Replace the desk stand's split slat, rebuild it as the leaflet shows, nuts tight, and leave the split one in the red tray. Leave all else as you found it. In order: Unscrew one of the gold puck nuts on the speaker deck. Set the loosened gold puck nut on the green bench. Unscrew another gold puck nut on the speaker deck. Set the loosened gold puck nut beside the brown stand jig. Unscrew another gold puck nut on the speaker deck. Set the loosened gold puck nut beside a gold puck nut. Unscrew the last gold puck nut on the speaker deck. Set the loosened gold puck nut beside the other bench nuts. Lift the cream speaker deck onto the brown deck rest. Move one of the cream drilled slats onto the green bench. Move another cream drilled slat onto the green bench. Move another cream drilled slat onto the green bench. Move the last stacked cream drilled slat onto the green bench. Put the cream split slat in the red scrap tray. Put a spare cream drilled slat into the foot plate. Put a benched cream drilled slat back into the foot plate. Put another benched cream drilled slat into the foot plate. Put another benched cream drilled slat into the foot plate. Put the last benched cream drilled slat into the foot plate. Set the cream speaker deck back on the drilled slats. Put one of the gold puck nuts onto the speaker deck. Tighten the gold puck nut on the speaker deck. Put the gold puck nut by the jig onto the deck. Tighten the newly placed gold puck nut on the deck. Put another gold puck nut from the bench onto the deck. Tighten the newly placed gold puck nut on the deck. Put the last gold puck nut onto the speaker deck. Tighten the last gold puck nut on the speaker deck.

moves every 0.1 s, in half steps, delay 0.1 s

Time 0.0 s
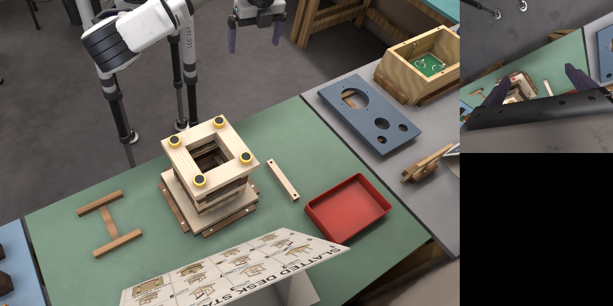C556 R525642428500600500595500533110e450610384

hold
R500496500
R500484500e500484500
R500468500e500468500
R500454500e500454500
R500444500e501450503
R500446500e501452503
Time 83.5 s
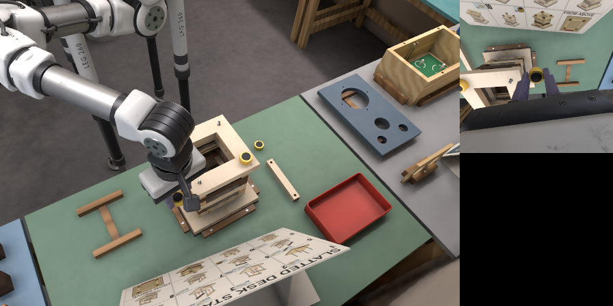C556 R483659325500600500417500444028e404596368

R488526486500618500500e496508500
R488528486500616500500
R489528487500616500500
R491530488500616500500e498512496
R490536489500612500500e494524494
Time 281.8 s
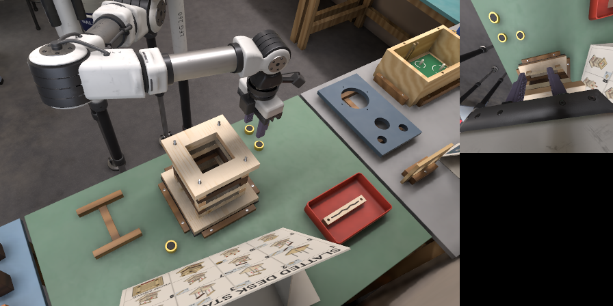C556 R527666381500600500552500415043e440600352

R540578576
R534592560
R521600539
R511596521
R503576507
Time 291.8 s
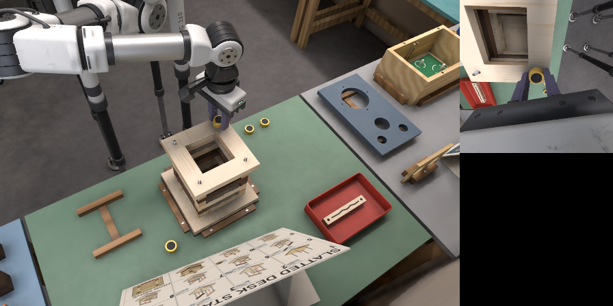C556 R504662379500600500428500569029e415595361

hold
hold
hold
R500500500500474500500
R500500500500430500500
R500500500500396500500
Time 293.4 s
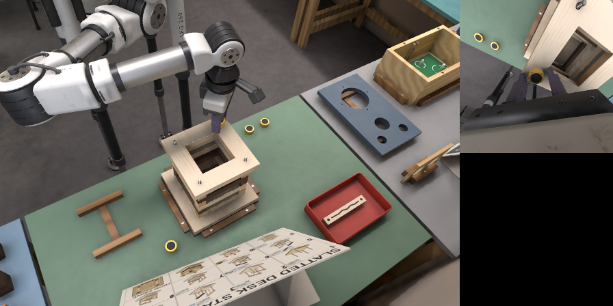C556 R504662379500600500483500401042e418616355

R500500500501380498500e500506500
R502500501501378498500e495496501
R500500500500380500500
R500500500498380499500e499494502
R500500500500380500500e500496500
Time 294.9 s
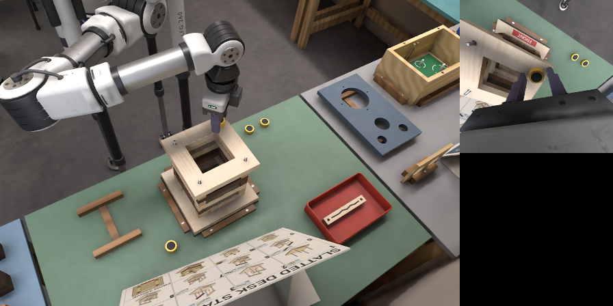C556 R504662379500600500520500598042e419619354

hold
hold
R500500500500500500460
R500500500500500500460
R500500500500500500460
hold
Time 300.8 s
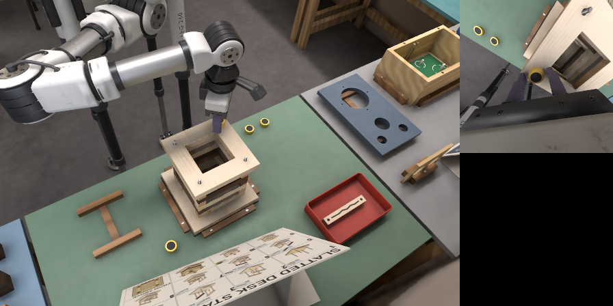C556 R504662379500600500504500400042e418617355

R498500499500380500500e495496501
R500500500500378500500e499492502
R500500500500380500500
R500500500500380500500e501506498
R500500500500380500500e500500500
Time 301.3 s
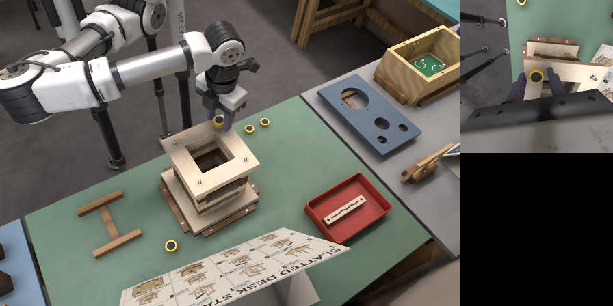C556 R504662379500600500583500444042e418616355

R500500500500378500500
R500500500500378500500e499492502
R500500500500380500500e497496501
R500500500500380500500e500498500
R500500500500380500500e502496501
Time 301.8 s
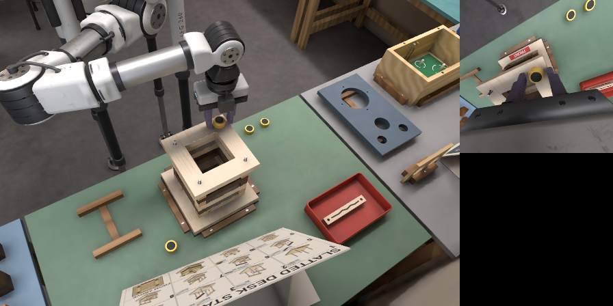C556 R504662379500600500590500543042e418616355

R501500498500380500500e500498500
R500500500500380500500
R500500500500404500500
R500500500500448500500
R500500500500484500500
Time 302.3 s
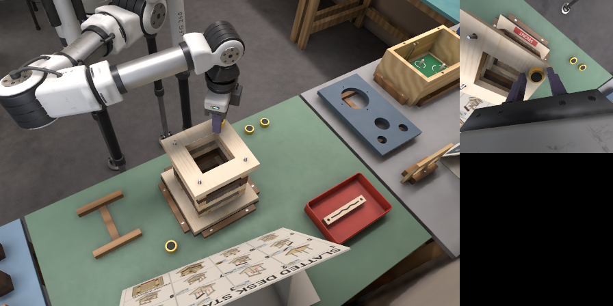C556 R504662379500600500514500599042e418619354

hold
R500500500500500500460
R500500500500500500460
R500500500500500500460
hold
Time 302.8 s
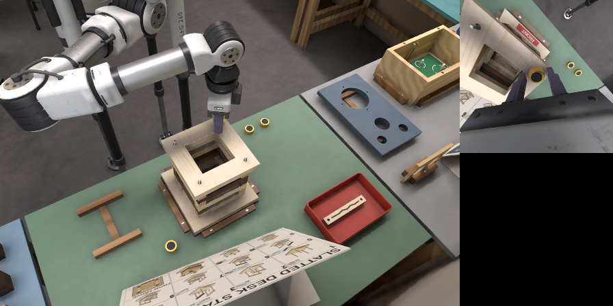C556 R504662379500600500507500600036e419620354

R500500500500500500471
hold
R500500500500526500500
R500500500500570500500
R500500500500604500500
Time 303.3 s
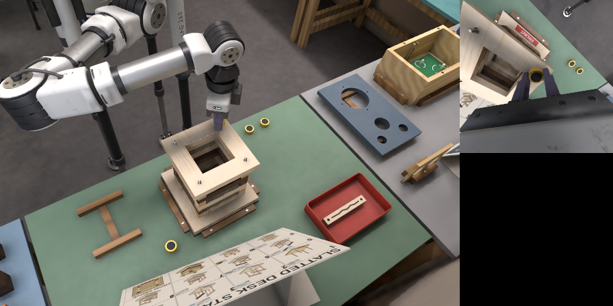C556 R504662379500600500518500598027e418619354

R500500500500618500500
R500500500500620500500
R500500500500622500500
R500500500500622500500
R500500500502620501500
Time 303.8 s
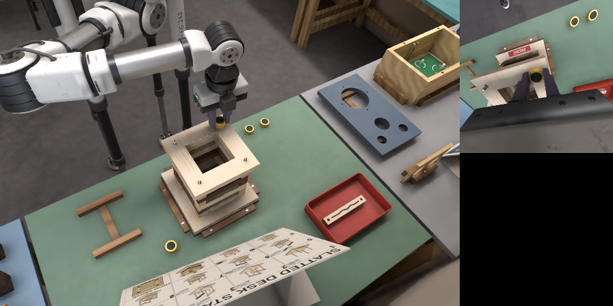C556 R504662379500600500593500537027e417610356

R500500500502620501500e495448516
R500500500502620501500
R500502500502622501500
R500502500502620501500e500468512
R500502500502620501500e502490504
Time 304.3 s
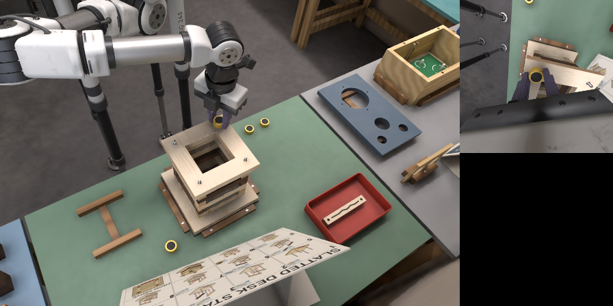C556 R504662379500600500579500439027e415598360

R500500500502620501500e501504498
R500500500502622501500e502508497
R500500500502622501500e501494503
R500500500502622501500e503502499
R500502500502620501500e502498501
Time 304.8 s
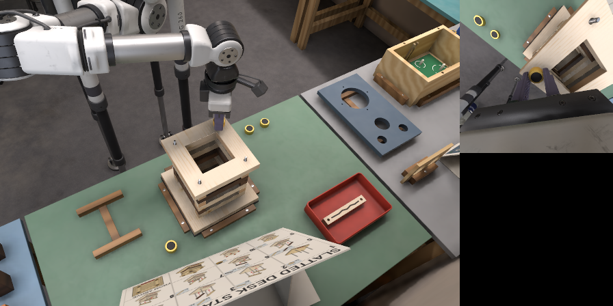C556 R504662379500600500487500401027e415596361

R500500500502620501500e499512495
R500500500502620501500e502496501
R500500500502622501500e501504498
R500500500500622500500e502496501
R500500500500620500500e498510496
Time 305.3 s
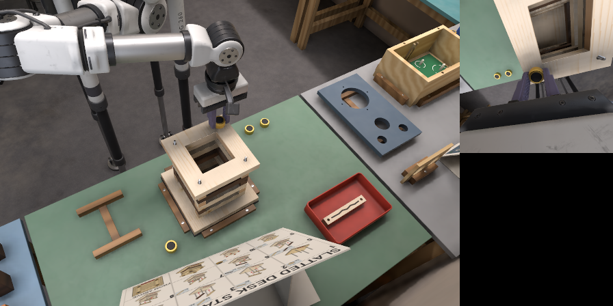C556 R504662379500600500408500461027e416596361

R500500500500620500500e500498500
R500500500500620500500e499496502
R500500500500622500500e499496502
R500500500500596500500
R500500500500552500500
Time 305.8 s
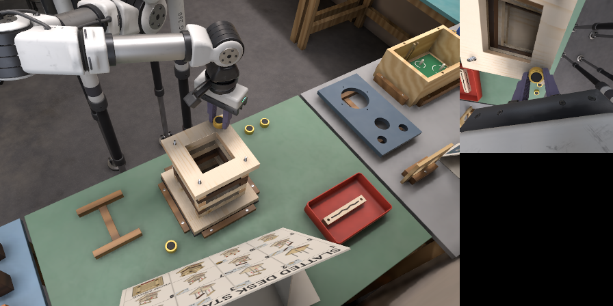C556 R504662379500600500423500564027e416595361

hold
hold
hold
R500500500500500500515
hold
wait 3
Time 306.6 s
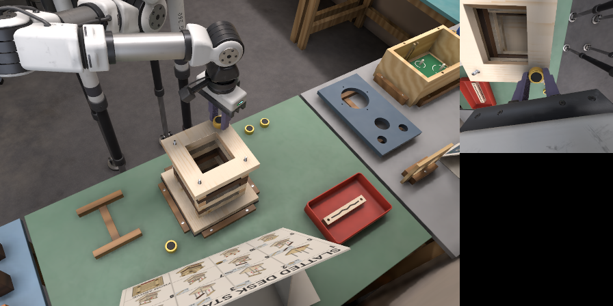C556 R504662379500600500427500569028e416594361

hold
R500500500500476500500
R500500500500432500500
R500500500500394500500e500550481
R500500500500380500500
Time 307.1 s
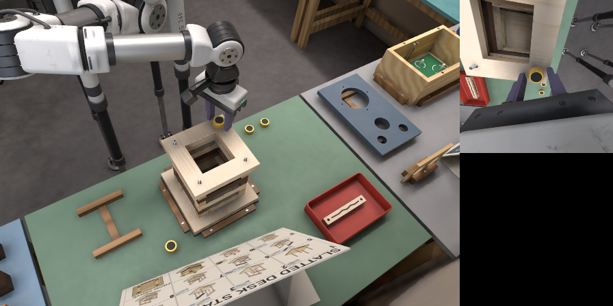C556 R504662379500600500411500545042e416599359

R500500500500380500500
R500502500500380500500
R500500500500380500500
R500500500500380500500e506548487
R500500500500380500500
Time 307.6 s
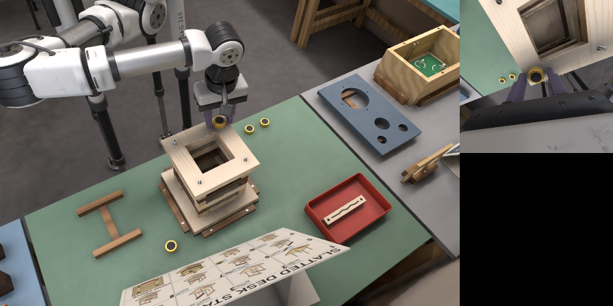C556 R504662379500600500411500455042e416608357

R500502500500378500500
R501500498500378500500
R500500500500380500500e501506498
R500500500500380500500e500498500
R500500500500380500500e497494501
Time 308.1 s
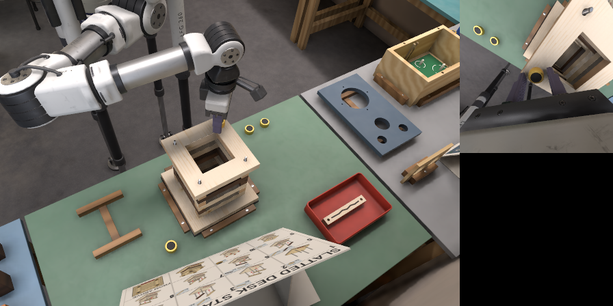C556 R504662379500600500494500400042e418617354

R500500500501380498500e498494503
R500500500500380500500
R500500500500380500500e501506498
R502500501500378500500e498498499
R500500500500378500500
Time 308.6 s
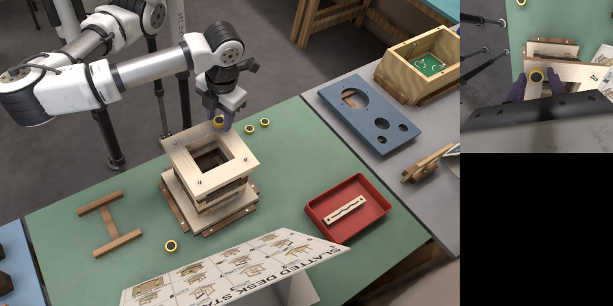C556 R504662379500600500583500444042e418617354

R499500502500380500500e497496501
R500500500500380500500e497494501
R500500500500380500500
R500500500500378500500e500500500
R500500500500380500500e497496501
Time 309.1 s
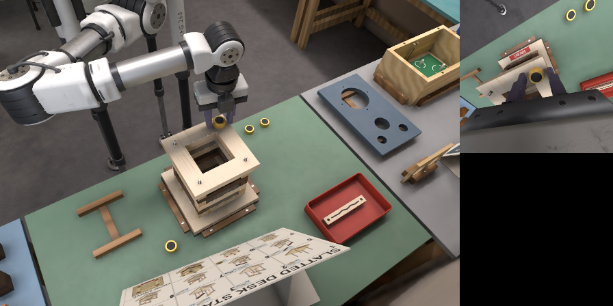C556 R504662379500600500590500543042e418617355

R498500499500380500500
R500500500500380500500
R501500498500404500500
R500500500500448500500
hold
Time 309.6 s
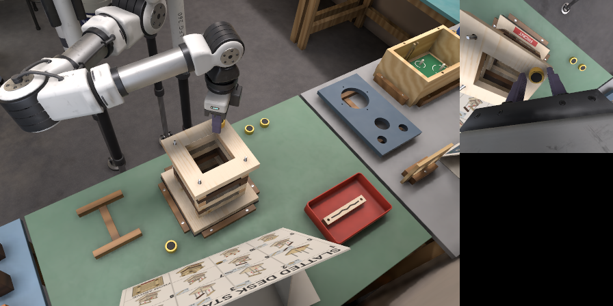C556 R504662379500600500514500599042e419621354

R500500500
R501500498500500500460
R500500500500500500460
R500500500500500500460
hold
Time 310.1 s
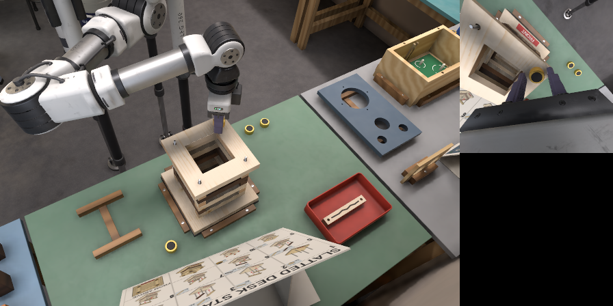C556 R504662379500600500507500600042e419621354

hold
R500500500500500500470
hold
hold
R500500500500526500500
R500500500500570500500
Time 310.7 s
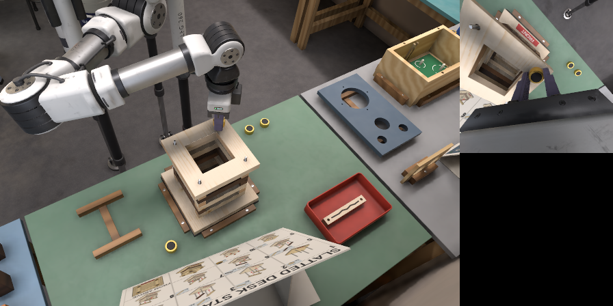C556 R504662379500600501507499600028e419621354

R500500500500604500500
R500500500500618500500
R500500500500620500500
R500500500500622500500
R500500500500620500500
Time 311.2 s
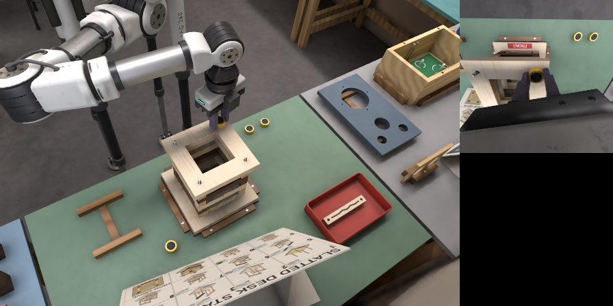C556 R504662379500600500577500564028e417614355

R500500500502620501500
R500500500502620501500
R500500500501622503500
R500500500499622502500
R500500500499620502500
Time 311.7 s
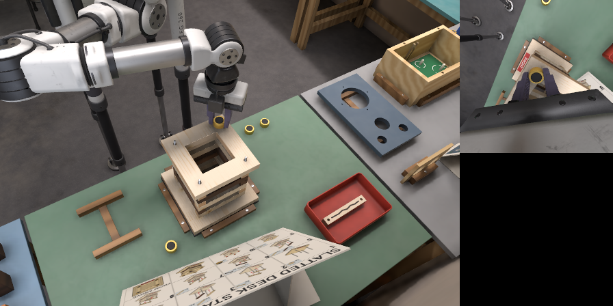C556 R504662379500600500594500466027e416603358

R500500500501620503500e502460513
R500500500501620503500e502482504
R500500500501622503500e501498498
R500500500502622501500e501504498
R500500500502620501500e501492503
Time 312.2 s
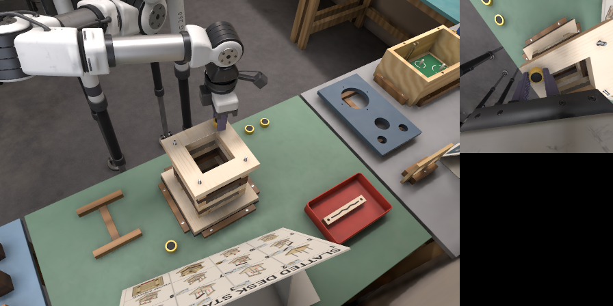C556 R504662379500600500508500400027e415596361

R500500500502620501500e501502498
R500500500502620501500e500498500
R500500500502622501500e500510496
R500500500502622501500e502494501
R500500500502622501500e499506497
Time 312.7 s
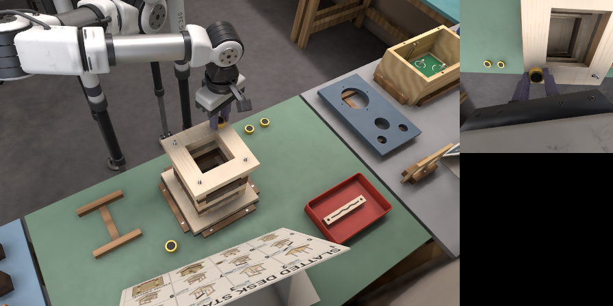C556 R504662379500600500425500434027e416596361

R500500500502620501500e499496502
R500500500502620501500e498510496
R500500500502620501500e498500499
R500500500502622501500
R500500500500596500500
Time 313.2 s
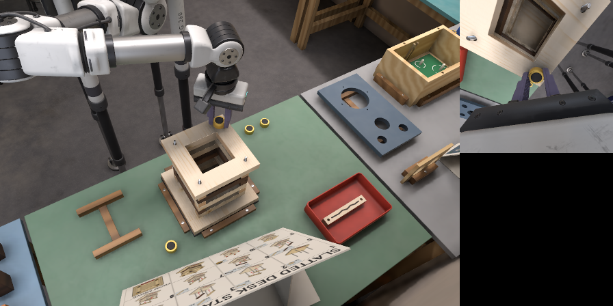C556 R504662379500600500409500541027e416594361

R500500500500552500500
hold
hold
hold
R500500500500500500515
hold
